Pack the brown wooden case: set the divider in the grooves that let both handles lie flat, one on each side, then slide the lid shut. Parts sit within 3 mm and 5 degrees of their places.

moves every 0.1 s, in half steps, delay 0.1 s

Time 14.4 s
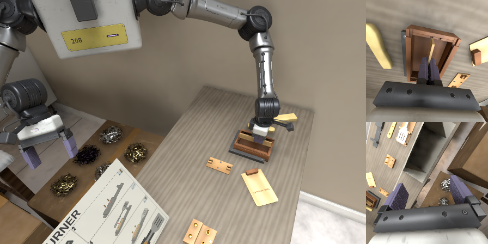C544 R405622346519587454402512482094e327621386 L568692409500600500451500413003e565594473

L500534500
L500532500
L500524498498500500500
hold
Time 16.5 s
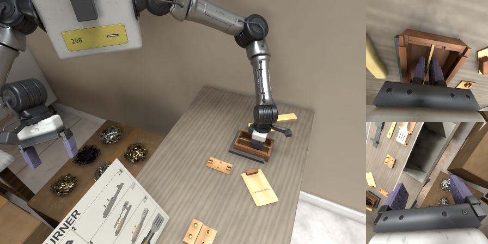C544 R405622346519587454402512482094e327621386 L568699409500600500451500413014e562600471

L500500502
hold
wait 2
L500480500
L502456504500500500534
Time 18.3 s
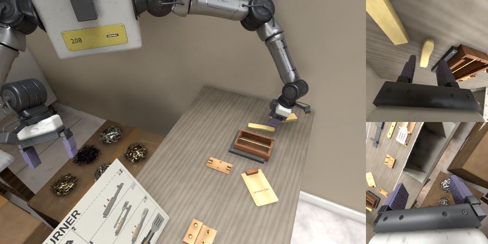C544 R405622346519587454402512482094e327621386 L589687434475596510466500406048e567585477

hold
hold
hold
L500514500
L500530500
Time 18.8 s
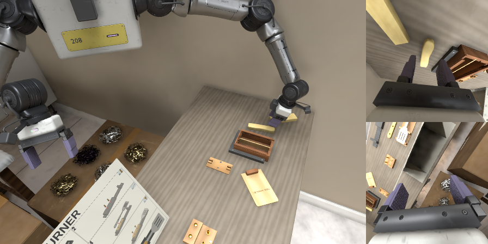C544 R405622346519587454402512482094e327621386 L589687434474596510466501406048e567587477

L498550500
L498560500498500500500
L498554500
L500536500500500500460
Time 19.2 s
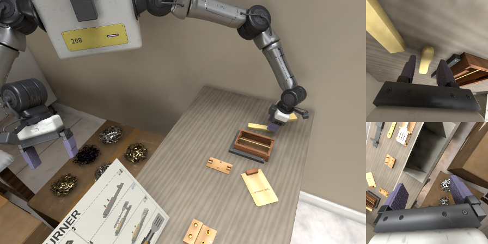C544 R405622346519587454402512482094e327621386 L589698434474596509466500406048e563598475

L502516500500500500460
L502504500500500500460
hold
L500500500500500500461
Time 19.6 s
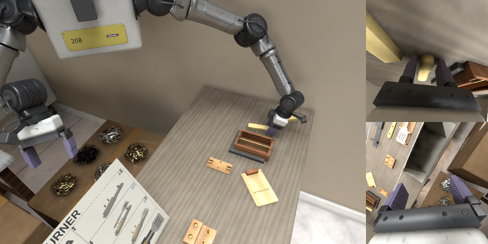C544 R405622346519587454402512482094e327621386 L589701434474596509466500406039e562600474

hold
hold
hold
L500498500
L500480500
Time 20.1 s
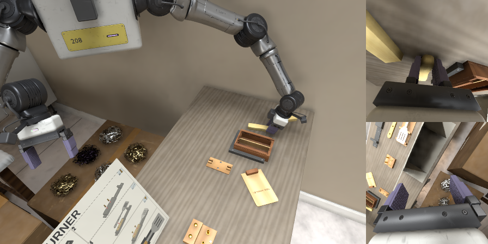C544 R405622346519587454402512482094e327621386 L589701434474596509466500406028e562600474

L500458500500498500500
L498428498500486498500
L490410492500466496500
L476424486500434494500
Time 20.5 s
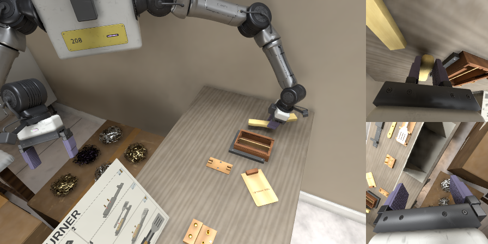C544 R405622346519587454402512482094e327621386 L588688433475597507476500403028e567585478

L464452480500406492500
L460478482500398492500
L464488482502402492500
L470494484502412494500
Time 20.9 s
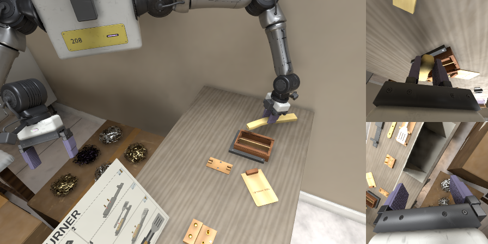C544 R405622346519587454402512482094e327621386 L581681429482598492542500409028e570570478

R500500500 L472496486504420494500
L474498488504424496500
L476496488506426496500
L476496488506426496500
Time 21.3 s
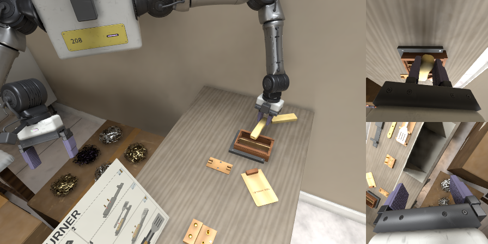C544 R405622346519587454402512482094e327621386 L576681427492599488584500445028e570567477

L474496488506424496500
L472496488508420498500
L468496488508412500500
L466496488508404502500
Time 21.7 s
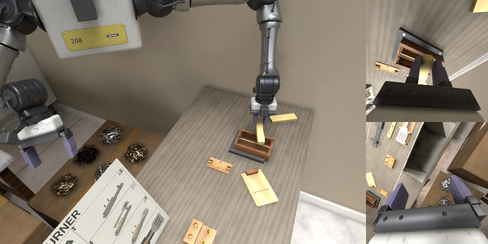C544 R405622346519587454402512482094e327621386 L570680424500600491600500499028e570568477

L462496488510398502500
L460496486510394504500
L460498486508394506500
L466504488506406506500
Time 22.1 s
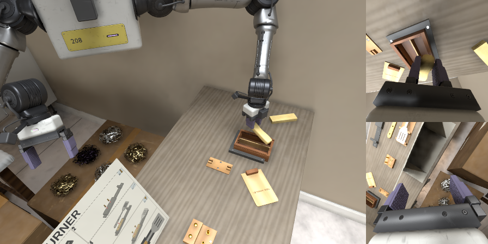C544 R405622346519587454402512482094e327621386 L563679422502600497580500560028e570572478

L476512492504436506500
L486514496502464504500
L494510500
L498504500500496500500
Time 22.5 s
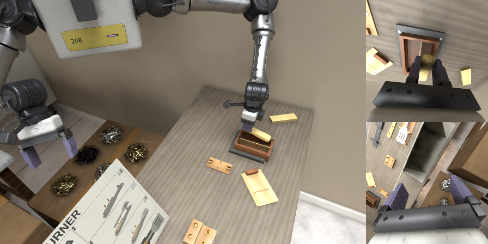C544 R405622346519587454402512482094e327621386 L558681420499600500549500587028e569579478

hold
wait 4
L502508500
L504516498500498500500
L502524500
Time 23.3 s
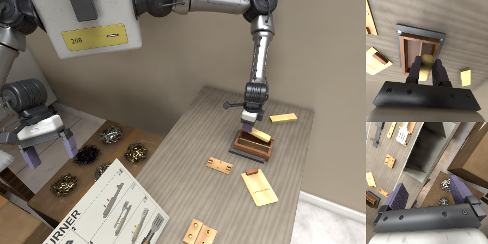C544 R405622346519587454402512482094e327621386 L558683420499600500549500587028e568581478

L502526500
L502534500
L504536498
L502532498
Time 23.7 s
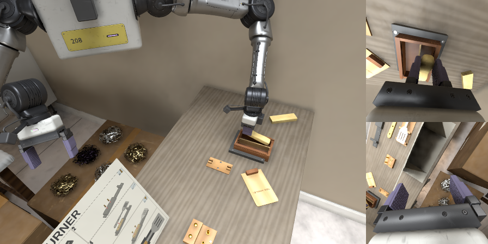C544 R405622346519587454402512482094e327621386 L559689420498600500548500588028e567587479

L502520498
L502510500
hold
hold
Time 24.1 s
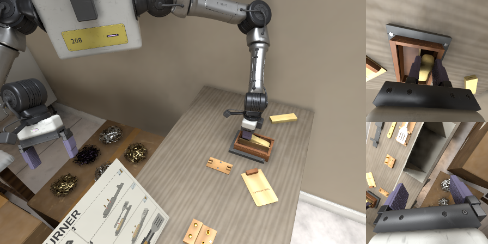C544 R405622346519587454402512482094e327621386 L559693420499600500548500587028e566590479

hold
L500500500502500500510
L500500500502500500508
hold
hold
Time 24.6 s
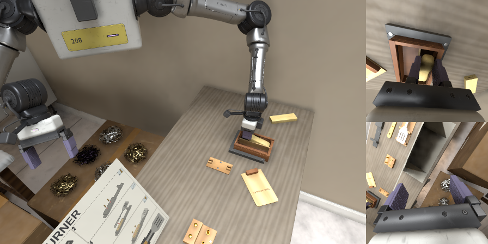C544 R405622346519587454402512482094e327621386 L559693420499600501548500587036e566590479

hold
L500500500
hold
hold
L502484500500502500500
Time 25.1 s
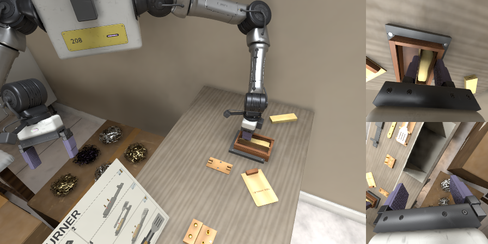C544 R405622346519587454402512482094e327621386 L559693420499600501548500587036e566591479

L506468504500510502520
L522462516502540504500
L536470530504570504500
L546484540506590504500
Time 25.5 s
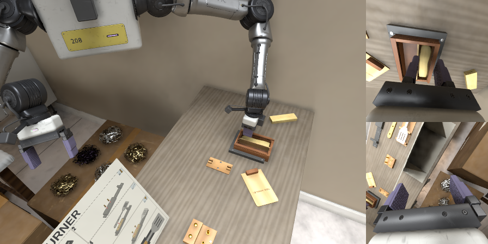C544 R405622346519587454402512482094e327621386 L562687422498600502564500577042e568581478

L550494542508598506500
L554498544510604504500
L556498544510604502500
L556500544510604500500
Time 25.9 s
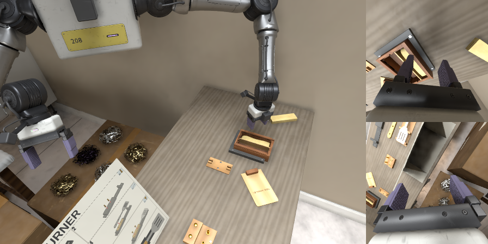C544 R405622346519587454402512482094e327621386 L571685430498600508597500526056e569577478

L556500542510604498500
L556500542508604496500
L558498542508604494500
L558498542508604494500
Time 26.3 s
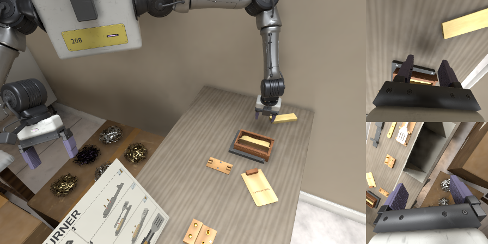C544 R405622346519587454402512482094e327621386 L583685439507599513589499454056e570572478

L556498540506602492500
L552502536504594492500
L544504530502582492500
L530510520502556494500
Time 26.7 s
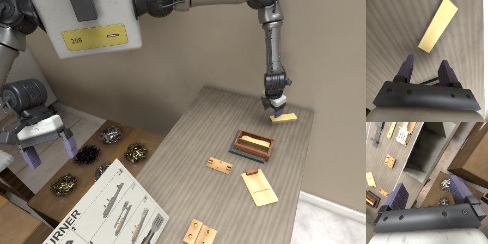C544 R405622346519587454402512482094e327621386 L596685448522597506529499404056e570567478

L516514510502532496500
L506512504500514498500
L502504502500504500500
hold
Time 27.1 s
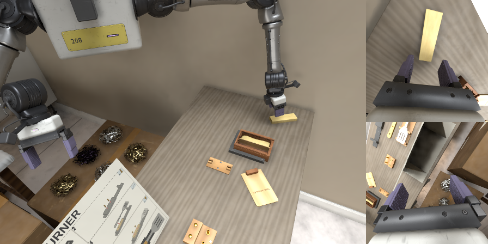C544 R405622346519587454402512482094e327621386 L599687450525597501508499400056e570568479

hold
hold
hold
hold
L498512500
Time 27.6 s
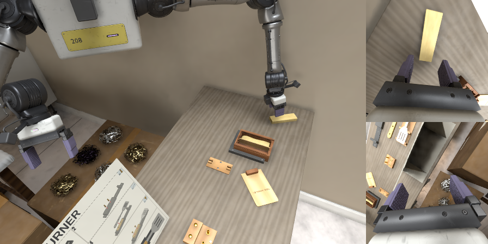C544 R405622346519587454402512482094e327621386 L599687450524597501508500400056e570568479

L498528500
L498548500
L498558500
L498552498
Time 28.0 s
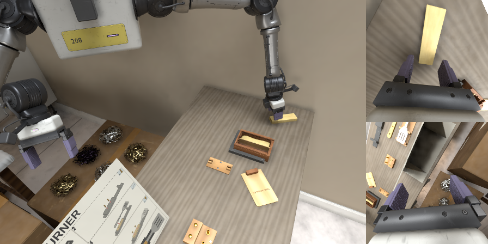C544 R405622346519587454402512482094e327621386 L599694450524597502508500400056e569574480

L498534498500500500460
L500514500500500500460
L502504500500500500460
hold
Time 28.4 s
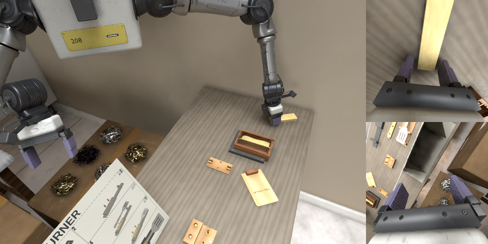C544 R405622346519587454402512482094e327621386 L598700450524597502508500400056e567583482

L500500500500500500460
L498500500500500500460
L500500500500500500462
hold
